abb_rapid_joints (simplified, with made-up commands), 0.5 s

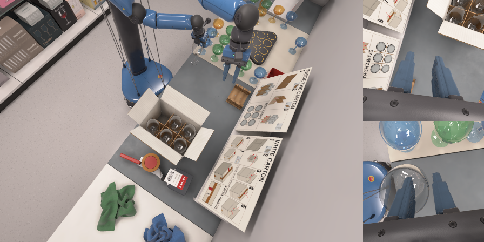R joints -50 31 63 15 -77 115, 425 284 197, -1 38 -92, 91 38 15, 30. L joints -10 72 39 10 -87 130, 818 50 503, 36 -23 -90, -84 -50 -21, 30. Torso joints 822. Base. Camera 995 -381 1105, -22 24 -94, 59 81 7
T_ROB_R: MoveAbsJ [-50.2,31.4,63.0,14.8,-77.3,114.6], v10, fine, tool0;
T_ROB_R: g_MoveTo 29.7;
T_ROB_L: MoveAbsJ [-9.8,72.0,38.6,9.6,-86.9,129.6], v10, fine, tool0;
T_ROB_L: g_MoveTo 29.9;
Set_torso [821.7];
Set_base [0.0,0.0,0.0];

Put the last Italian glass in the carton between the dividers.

T_ROB_R: MoveAbsJ [-50.2,31.5,62.8,14.9,-77.2,114.5], v10, fine, tool0;
T_ROB_R: g_MoveTo 0.0;
T_ROB_L: MoveAbsJ [-9.8,72.0,38.5,9.6,-86.9,129.6], v10, fine, tool0;
Set_base [-0.1,0.1,0.0];
